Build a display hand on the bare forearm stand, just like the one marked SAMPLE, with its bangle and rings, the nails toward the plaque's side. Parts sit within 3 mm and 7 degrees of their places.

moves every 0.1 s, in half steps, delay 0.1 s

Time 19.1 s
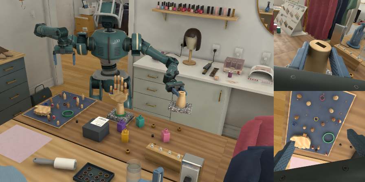C527 R382665665501600500600499505110e330621719 L573684604530505405405501470042e572681730

hold
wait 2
L498490501
L498484501
L498476501
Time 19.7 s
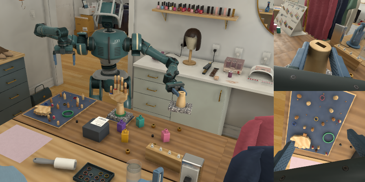C527 R382665665500600500600500505110e330621719 L573684604530505405405501470042e572680730

L497468500
L496458498
L495450497497502500500
L495444497
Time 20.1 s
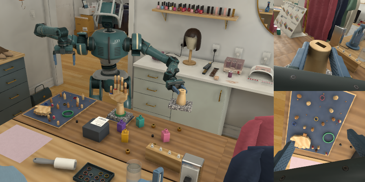C527 R382665665500600500600500505110e330621719 L572677604530505405405501470042e573677729

L493440495
L492436496
L489438496497502500500
L489436496
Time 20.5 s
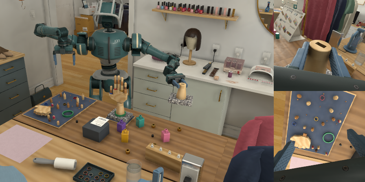C527 R382665665500600500600500505110e330621719 L571668602529505405404500471042e573673728

L489436496496502498500
L486438496
L485438497
L485438497499502498500
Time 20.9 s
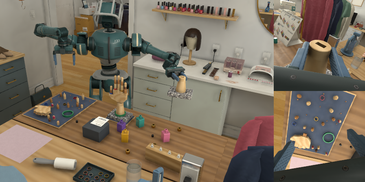C527 R382665665500600500600500505110e330621719 L569656601528504404404501472042e573669725

L482436497
L480438498
L475438497
L475438497497502500500
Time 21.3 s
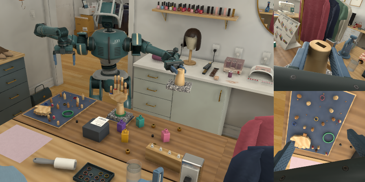C527 R382665665500600500600500505110e330621719 L565643600527505404404501473042e571663720

L473438499
L470438498
L468438498496502498500
L463438499
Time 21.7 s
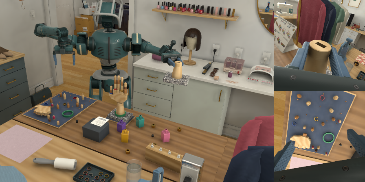C527 R382665665500600500600500505110e330621719 L559631599526505404404501474042e569659715

L462440500496502501500
L454440501
L452440501497502500500
L444442501
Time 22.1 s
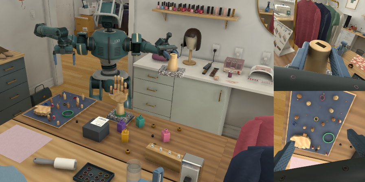C527 R382665665500600500600500505110e330621719 L551619599525505403403500475042e564654709

L439444501
L430446502496502498500
L423448503
L417452505497504500500
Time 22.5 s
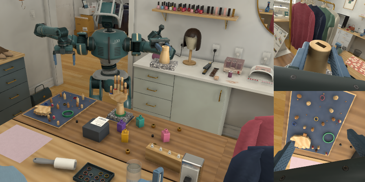C527 R382665665500600500600500505110e330621719 L539610598525505403403501475042e559650704

L413458506
L410468506497502500500
L407478506497502500500
L405486507
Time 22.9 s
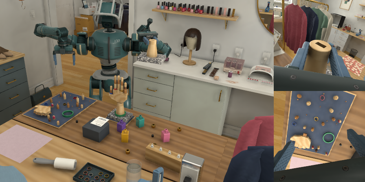C527 R382665665500600500600500505110e330621719 L518602600523505403403501477042e547643695

L405492510497502500500
L404498511496504498500
L405506513
L408516513497502500500
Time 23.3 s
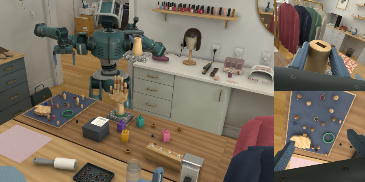C527 R382665665500600500600500505110e330621719 L497602601521504402402501479042e536642690

L408524513
L410530513500502500500
L416534514499504498500
L423536513
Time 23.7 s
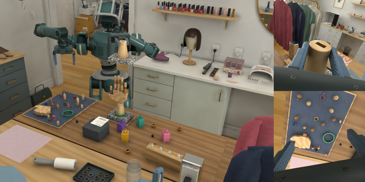C527 R382665665500600500600500505110e330621719 L480608604520505402402501480042e527642687

L428542512497502500500
L433542513
L439542513
L446542513499502498500
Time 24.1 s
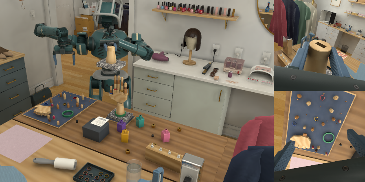C527 R382665665501600500600499505110e330621719 L464618606518504402402501482042e518646684

L450544512
L453544512497502500500
L455546511498502501500
L458546511
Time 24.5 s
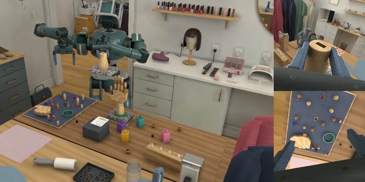C527 R382665665501600500600499505110e330621719 L452629609517504402401501483042e511651683

L462546513
L466546512497502500500
L468546511
L470546511499502498500
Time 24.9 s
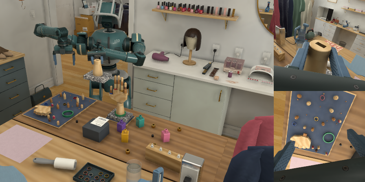C527 R382665665501600500600499505110e330621719 L444640611516505401401500484042e506657683

L470546511
L475548510
L475548510497502500500
L478548510
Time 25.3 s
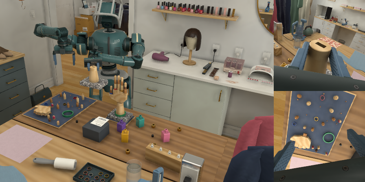C527 R382665665501600500600499505110e330621719 L437652613515505401401501485042e502662683

L480542511
L488524507
L495504504
hold
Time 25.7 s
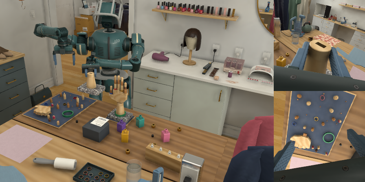C527 R382665665501600500600499505110e330621719 L433662615514505401401501486042e499667684

hold
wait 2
L504494502
hold
hold
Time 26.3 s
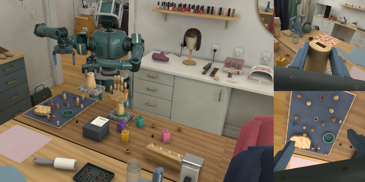C527 R382665665501600500600499505110e330621719 L434662615514505401401501486042e499667684

hold
L491516505
L485540510497502500500
L483552511e491520505
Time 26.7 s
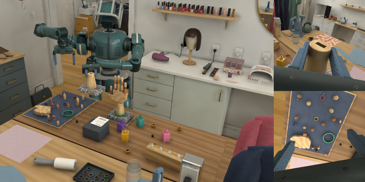C527 R382665665501600500600499505110e330621719 L433663615514504401401501486042e499668684

L485548510
L486546508
L488550510
L490548510497502500500
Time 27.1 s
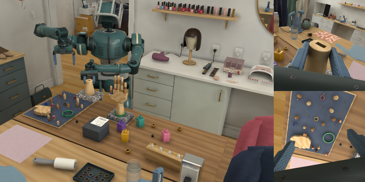C527 R382665665501600500600499505110e330621719 L430675617514504401401501486042e496673686

L492548509
L493548508
L492550509500502500500
L493548511
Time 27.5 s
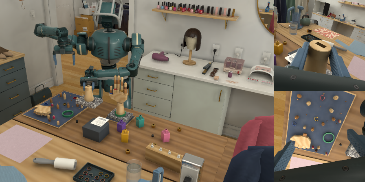C527 R382665665501600500600499505110e330621719 L428689618513504401401501487042e494681688

L496546508
L498544507
L498540507497502500500
L498530507
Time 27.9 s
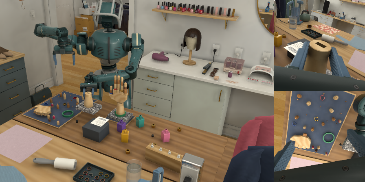C527 R382665665501600500600499505110e330621719 L427699620512505401401500488042e493685690

L499522506
L501512504
L500506503
L501500502
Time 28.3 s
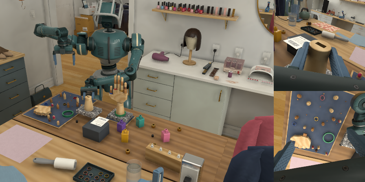C527 R382665665501600500600499505110e330621719 L427705621511504401401500489042e493688692

hold
hold
hold
L500498503
L498502501
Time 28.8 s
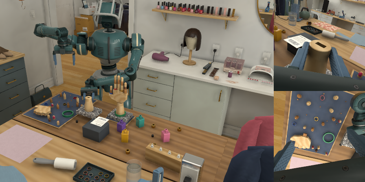C527 R382665665501600500600499505110e330621719 L427706621511504401401500489042e493688692

L498512501
L501518502
L501526502
L500528500
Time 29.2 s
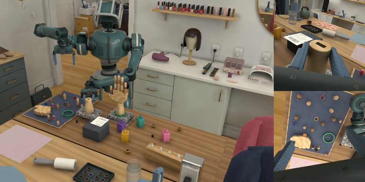C527 R382665665501600500600499505110e330621719 L427710621511504401401500489042e492690693

L500528503
L500520503
L501512502
L500506500
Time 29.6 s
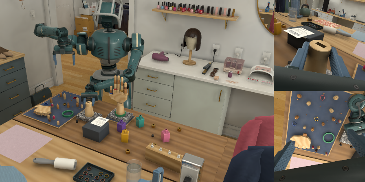C527 R382665665501600500600499505110e330621719 L427717621511504401401500489042e490693695

hold
hold
hold
L500506503503500500538
hold
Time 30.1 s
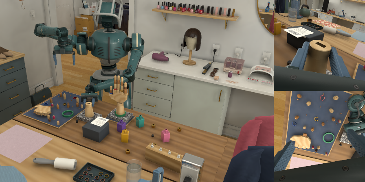C527 R382665666501600500600499505110e330621719 L427717620511503401401501489042e490693695

L501506502
hold
hold
hold
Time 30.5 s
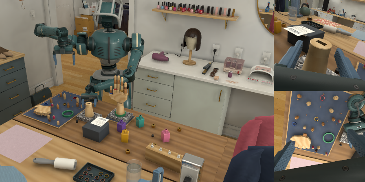C527 R382665666501600500600499505110e330621719 L427718621511504401401501489071e490693695

hold
hold
L498498514
L496498539e506502501
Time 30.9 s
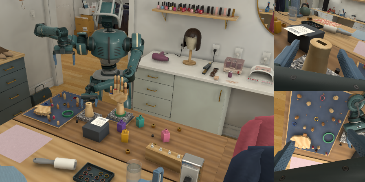C527 R382665666501600500600499505110e330621719 L427718622511505401401501489080e490693695

L494488559e512502498
L495468563
L506442552
L519418533
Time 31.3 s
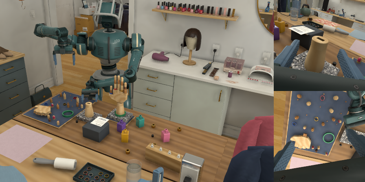C527 R382665666501600500600499505110e330621719 L426713633511505401401501489080e493693695

L536408520
L547408511
L556410506
L564416503
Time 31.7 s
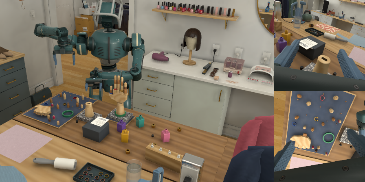C527 R382665666501600500600499505110e330621719 L434694637511505401401501489080e502687690

L570420500e567456487
L574424499
L577430497
L580434494
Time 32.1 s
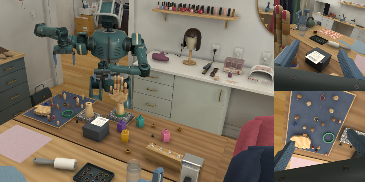C527 R382665666501600500600499505110e330621719 L450677637511504401401501489080e517678688

L582434493
L583436495
L585442493
L586444489
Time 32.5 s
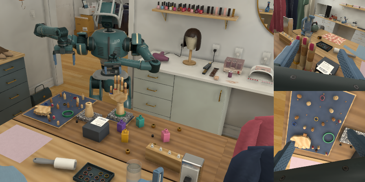C527 R382665666501600500600499505110e330621719 L468663636511504401401501489080e534671690

L589446490
L589448490
L591452488
L594456489
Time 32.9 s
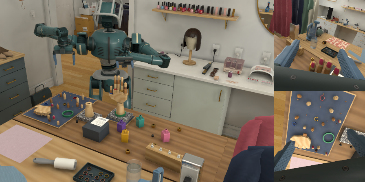C527 R382665666501600500600499505110e330621719 L489650633511504401401501489080e556663702

L586466489
L571482489
L546494494
L520500496
